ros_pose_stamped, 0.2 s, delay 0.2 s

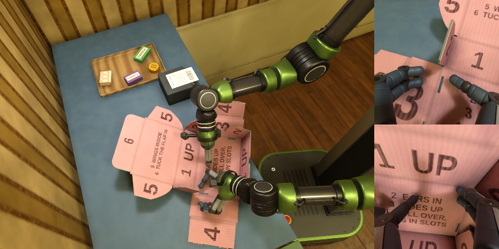R 548 -33 22, -1 0 -100, 2 -100 0, 76, tips 0 -47 146, 12 46 148, -12 47 147. L 587 129 14, 74 2 -67, 2 -100 -1, 44, tips 0 31 129, 12 -30 131, -12 -31 130. Base. Camera 623 395 921, -2 -52 -86, -100 8 -3
right_pose: {position: {x: 0.5484, y: -0.0327, z: 0.0217}, orientation: {x: -1.000, y: -0.008, z: 0.005, w: 0.002}}
right_gripper: {position: 0.0764}
right_thumb: {thumb_x: 0.0000, thumb_y: -0.0468, thumb_z: 0.1459}
right_index: {index_x: 0.0115, index_y: 0.0460, index_z: 0.1480}
right_middle: {middle_x: -0.0115, middle_y: 0.0474, middle_z: 0.1473}
left_pose: {position: {x: 0.5867, y: 0.1286, z: 0.0144}, orientation: {x: -0.914, y: -0.009, z: -0.405, w: 0.008}}
left_gripper: {position: 0.0440}
left_thumb: {thumb_x: 0.0000, thumb_y: 0.0309, thumb_z: 0.1295}
left_index: {index_x: 0.0115, index_y: -0.0299, index_z: 0.1308}
left_middle: {middle_x: -0.0115, middle_y: -0.0306, middle_z: 0.1303}
base: {forward: 0.0000, left: 0.0000, turn_left: 0.000}

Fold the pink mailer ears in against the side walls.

right_pose: {position: {x: 0.5703, y: -0.0306, z: 0.0217}, orientation: {x: -1.000, y: -0.009, z: 0.004, w: 0.005}}
right_gripper: {position: 0.0758}
right_thumb: {thumb_x: 0.0000, thumb_y: -0.0469, thumb_z: 0.1454}
right_index: {index_x: 0.0115, index_y: 0.0460, index_z: 0.1470}
right_middle: {middle_x: -0.0115, middle_y: 0.0466, middle_z: 0.1465}
left_pose: {position: {x: 0.5863, y: 0.1282, z: 0.0120}, orientation: {x: -0.914, y: -0.009, z: -0.406, w: 0.005}}
left_gripper: {position: 0.0441}
left_thumb: {thumb_x: 0.0000, thumb_y: 0.0313, thumb_z: 0.1290}
left_index: {index_x: 0.0115, index_y: -0.0294, index_z: 0.1308}
left_middle: {middle_x: -0.0115, middle_y: -0.0306, middle_z: 0.1313}
base: {forward: -0.0002, left: 0.0000, turn_left: 0.000}
